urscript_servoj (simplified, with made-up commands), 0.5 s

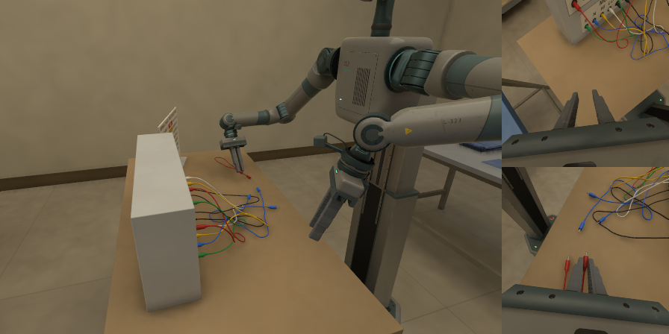R joints 6 48 -10 94 84 -90 -89, 447 -375 58, -9 57 -82, 99 16 0, 12. L joints 106 82 -122 125 77 -56 16, 496 412 245, 29 -18 -94, -51 -86 0, 34. Torso joints 906. Base. Camera 826 901 646, -30 -87 -40, -95 32 1
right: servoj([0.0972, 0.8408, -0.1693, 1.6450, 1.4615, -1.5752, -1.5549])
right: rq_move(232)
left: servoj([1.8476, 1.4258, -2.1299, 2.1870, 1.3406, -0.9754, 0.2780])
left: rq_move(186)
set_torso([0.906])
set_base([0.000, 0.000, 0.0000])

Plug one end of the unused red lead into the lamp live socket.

right: servoj([0.0380, 0.8071, -0.0686, 1.8767, 1.3674, -1.4497, -1.0520])
right: rq_move(255)
set_base([0.000, 0.000, -0.0001])
